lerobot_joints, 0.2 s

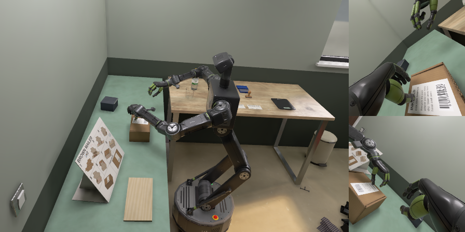R joints 68 80 -77 121 35 -15 49, 514 -237 214, 54 31 -79, 67 40 62, 23, tips 15 28 124, 24 66 126, 6 66 125, -10 40 66, -22 39 59. L joints 67 18 -65 66 96 -42 -38, 616 -50 123, 16 -37 -92, -37 84 -40, 33, tips 13 -16 126, 21 -64 125, 4 -64 125, -12 -65 122, -27 -67 109. Torso joints 459. Base. Camera 357 1644 1130, -1 -87 -50, -100 -4 9
{"right_j1.pos": 68.2, "right_j2.pos": 79.9, "right_j3.pos": -76.7, "right_j4.pos": 121.4, "right_j5.pos": 34.7, "right_j6.pos": -14.5, "right_j7.pos": 49.2, "right_grip.pos": 24, "right_thumb_x.pos": 14.6, "right_thumb_y.pos": 27.6, "right_thumb_z.pos": 124.2, "right_index_x.pos": 24.0, "right_index_y.pos": 65.7, "right_index_z.pos": 125.8, "right_middle_x.pos": 6.4, "right_middle_y.pos": 66.1, "right_middle_z.pos": 125.2, "right_ring_x.pos": -9.8, "right_ring_y.pos": 40.3, "right_ring_z.pos": 66.0, "right_little_x.pos": -21.5, "right_little_y.pos": 38.7, "right_little_z.pos": 59.3, "left_j1.pos": 66.8, "left_j2.pos": 17.8, "left_j3.pos": -65.4, "left_j4.pos": 65.8, "left_j5.pos": 95.6, "left_j6.pos": -41.6, "left_j7.pos": -38.3, "left_grip.pos": 34, "left_thumb_x.pos": 13.3, "left_thumb_y.pos": -16.5, "left_thumb_z.pos": 126.1, "left_index_x.pos": 21.0, "left_index_y.pos": -64.4, "left_index_z.pos": 125.1, "left_middle_x.pos": 4.2, "left_middle_y.pos": -64.4, "left_middle_z.pos": 124.9, "left_ring_x.pos": -12.4, "left_ring_y.pos": -65.3, "left_ring_z.pos": 121.7, "left_little_x.pos": -27.3, "left_little_y.pos": -67.3, "left_little_z.pos": 109.0, "t1.pos": 458.6, "forward.pos": 0.0, "left.pos": 0.0, "turn_left.pos": 0.0}

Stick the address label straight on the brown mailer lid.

{"right_j1.pos": 68.4, "right_j2.pos": 79.9, "right_j3.pos": -76.8, "right_j4.pos": 121.3, "right_j5.pos": 35.1, "right_j6.pos": -14.4, "right_j7.pos": 48.9, "right_grip.pos": 24, "right_thumb_x.pos": 14.8, "right_thumb_y.pos": 27.0, "right_thumb_z.pos": 124.1, "right_index_x.pos": 24.0, "right_index_y.pos": 65.6, "right_index_z.pos": 125.8, "right_middle_x.pos": 6.5, "right_middle_y.pos": 66.2, "right_middle_z.pos": 125.1, "right_ring_x.pos": -9.8, "right_ring_y.pos": 40.3, "right_ring_z.pos": 65.8, "right_little_x.pos": -21.4, "right_little_y.pos": 38.7, "right_little_z.pos": 59.3, "left_j1.pos": 65.7, "left_j2.pos": 22.4, "left_j3.pos": -69.7, "left_j4.pos": 76.3, "left_j5.pos": 90.4, "left_j6.pos": -37.1, "left_j7.pos": -28.5, "left_grip.pos": 23, "left_thumb_x.pos": 15.3, "left_thumb_y.pos": -28.5, "left_thumb_z.pos": 124.1, "left_index_x.pos": 21.0, "left_index_y.pos": -64.4, "left_index_z.pos": 125.0, "left_middle_x.pos": 4.2, "left_middle_y.pos": -63.6, "left_middle_z.pos": 124.3, "left_ring_x.pos": -12.4, "left_ring_y.pos": -65.6, "left_ring_z.pos": 121.7, "left_little_x.pos": -27.3, "left_little_y.pos": -67.1, "left_little_z.pos": 108.9, "t1.pos": 457.8, "forward.pos": -0.1, "left.pos": 0.0, "turn_left.pos": 0.0}
